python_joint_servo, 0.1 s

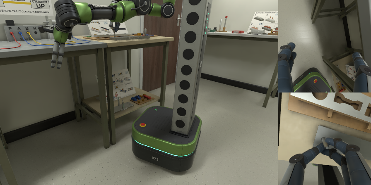R joints -37 4 109 20 -89 129, 422 54 919, 11 -16 -98, -1 -99 16, 0, tips 0 -6 143, 12 10 146, -12 -3 142. L joints 68 7 80 61 -91 65, 387 587 823, 44 6 -90, 72 -62 31, 126, tips 0 75 145, 12 -74 147, -12 -74 147. Torso joints 679. Base. Camera -309 1108 974, 42 -82 -39, -89 -46 1
right.servo_j([-0.652, 0.076, 1.899, 0.357, -1.553, 2.250])
right.gripper.move(0.000)
right.move_thumb(0.000, -0.006, 0.143)
right.move_index(0.012, 0.010, 0.146)
right.move_middle(-0.012, -0.003, 0.142)
left.servo_j([1.194, 0.129, 1.401, 1.061, -1.589, 1.143])
left.gripper.move(0.126)
left.move_thumb(0.000, 0.075, 0.145)
left.move_index(0.012, -0.074, 0.147)
left.move_middle(-0.012, -0.074, 0.147)
torso.move(0.679)
base.move(0.000, 0.000, 0.000)

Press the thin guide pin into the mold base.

right.servo_j([-0.650, 0.073, 1.889, 0.358, -1.540, 2.245])
right.move_thumb(0.000, 0.015, 0.132)
right.move_index(0.012, -0.021, 0.128)
right.move_middle(-0.012, -0.014, 0.135)
